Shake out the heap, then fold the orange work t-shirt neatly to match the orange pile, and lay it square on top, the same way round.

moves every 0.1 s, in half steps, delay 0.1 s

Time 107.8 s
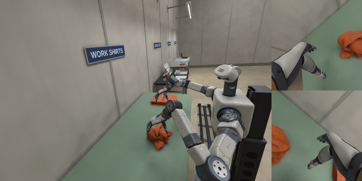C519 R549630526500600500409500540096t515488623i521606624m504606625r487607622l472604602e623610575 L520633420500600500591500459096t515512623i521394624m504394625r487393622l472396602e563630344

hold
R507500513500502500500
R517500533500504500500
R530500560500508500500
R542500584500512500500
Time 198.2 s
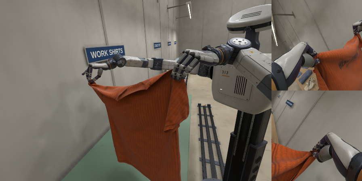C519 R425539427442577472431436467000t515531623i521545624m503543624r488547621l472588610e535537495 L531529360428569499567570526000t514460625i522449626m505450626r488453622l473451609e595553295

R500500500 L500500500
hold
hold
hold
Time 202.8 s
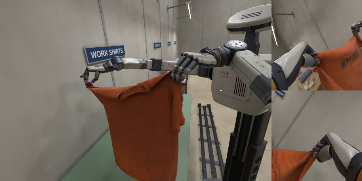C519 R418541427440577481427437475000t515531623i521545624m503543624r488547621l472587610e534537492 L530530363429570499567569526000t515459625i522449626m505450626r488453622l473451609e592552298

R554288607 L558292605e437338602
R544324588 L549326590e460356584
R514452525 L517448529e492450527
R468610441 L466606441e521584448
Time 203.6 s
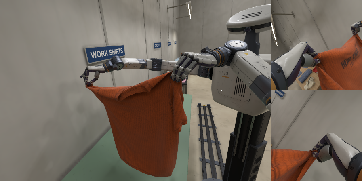C519 R418543426439577481427436475000t515531623i521545624m503543624r488547621l472587610e534537492 L530533362429570499567569526000t515459625i522449626m505450626r488453622l473451609e592554298

R519474526 L521472526
R509480513 L509480513
L495496492
hold
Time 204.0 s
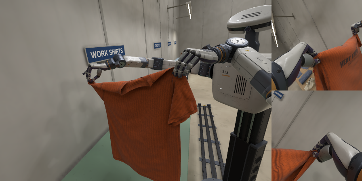C519 R421540431439577480427436476000t515531623i521545624m503543624r488547621l472587610e534536492 L533529366428570498567570525000t515459625i522449626m505450626r488453622l473451609e591552299

hold
hold
hold
hold
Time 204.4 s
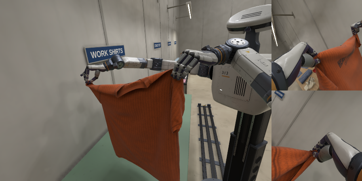C519 R420540430439577480427436476000t515531623i521545624m503543624r488547621l472587610e534536492 L533529365428570499567570526000t515459625i522449626m505450626r488453622l473451609e591552298

L500500502
hold
R493504493 L493504495
R496502496 L496502496
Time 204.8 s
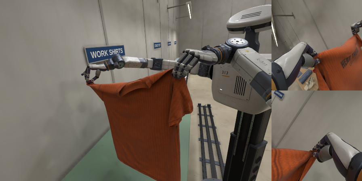C519 R420540429439577480427436476000t515531623i521545624m503543624r488547621l472587610e534536492 L532529365428570499567570526000t515459625i522449626m505450626r488453622l473451609e591552299

hold
hold
L502498502
hold
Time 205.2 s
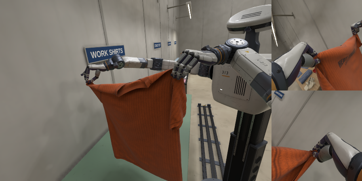C519 R420540430439577480427436476000t515531623i521545624m503543624r488547621l472587610e534536491 L532529365428570498567570526000t515459625i522449626m505450626r488453622l473451609e591553298

hold
hold
hold
hold
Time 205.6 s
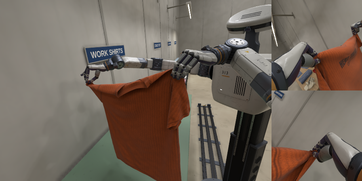C519 R420540430439577480427436476000t515531623i521545624m503543624r488547621l472587610e534536491 L532529365428570499567570526000t515459625i522449626m505450626r488453622l473451609e591553298

hold
hold
hold
hold
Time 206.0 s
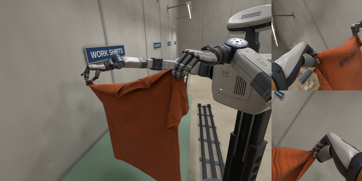C519 R420540430439577480427436476000t515531623i521545624m503543624r488547621l472587610e534536491 L532529365428570499567570526000t515459625i522449626m505450626r488453622l473451609e591553298

hold
hold
hold
hold
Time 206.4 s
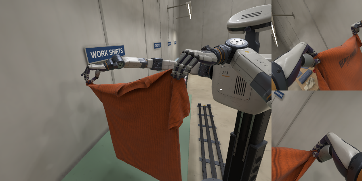C519 R420540430439577480427436476000t515531623i521545624m503543624r488547621l472587610e534536491 L532529365428570499567570526000t515459625i522449626m505450626r488453622l473451609e591553298

hold
hold
hold
hold
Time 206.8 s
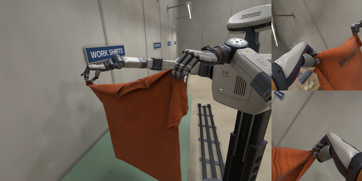C519 R420540430439577480427436476000t515531623i521545624m503543624r488547621l472587610e534536491 L532529365428570499567570526000t515459625i522449626m505450626r488453622l473451609e591553298

hold
hold
hold
hold
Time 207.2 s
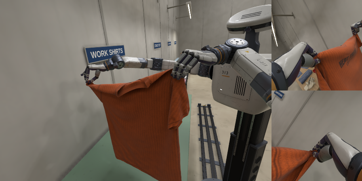C519 R420540430439577480427436476000t515531623i521545624m503543624r488547621l472587610e534536491 L532529365428570499567570526000t515459625i522449626m505450626r488453622l473451609e591553298

hold
hold
hold
hold
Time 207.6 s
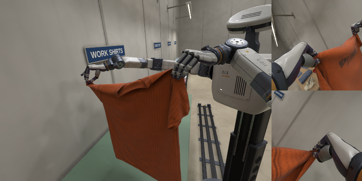C519 R420540430439577480427436476000t515531623i521545624m503543624r488547621l472587610e534536491 L532529365428570499567570526000t515459625i522449626m505450626r488453622l473451609e591553298

hold
hold
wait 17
R494508499500500502500 L497508506500500498500e498496502
R486518495498502504500 L493518513502500496500
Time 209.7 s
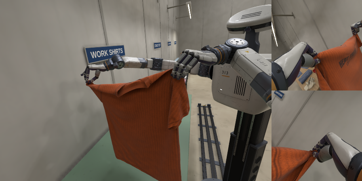C519 R419541430438576480428435476000t515531623i521545624m503543624r488547621l472587610e534536491 L532530365429570499568569526000t515459625i522449626m505450626r488453622l473451609e591552299

R475532492499502506500 L486528521501502494500
R469540491497504508500 L480536526501502492500
R463542491497504510500 L477540528501502492500
R467544493497504508500 L479540530501502492500
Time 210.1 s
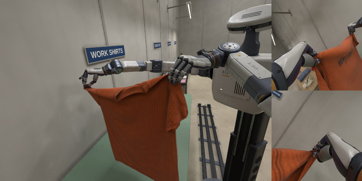C519 R413547428434573480430431479000t515531623i521545624m503543624r488547621l472587610e531541486 L529536370432574500571566525000t515459625i522449626m505450626r488453622l473451609e588555302

R482542504499502506500 L491540531501500492500
R500542518 L505540532501500494500
R511538529 L515540535502502496500e488512519
R513538535 L517540537502502496500
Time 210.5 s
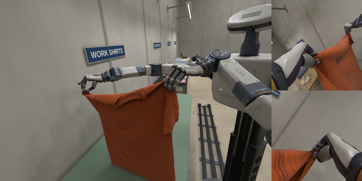C519 R412556431432571481432429480000t515531623i521545624m503543624r488547621l472587610e531547488 L528545376436577501574562526000t515459625i522449626m505450626r488453622l473451609e585559307

R515540533 L517538537501500494500
R513542531 L515540535501500494500
R513542531 L513542533499502494500
R513540531 L513542533499502494500
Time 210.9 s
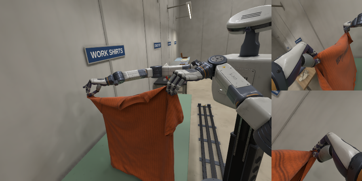C519 R414564437432571481432429480000t515531623i521545624m503543624r488547621l472587610e534553495 L531554384439579502577559526000t515459625i522449626m505450626r488453622l473451609e582562312

R515540531 L515540535e488500519
R515540531 L517540535502500496500e488486517
R513540531 L517540535501500494500e488492517
R513542533 L515540533501502494500
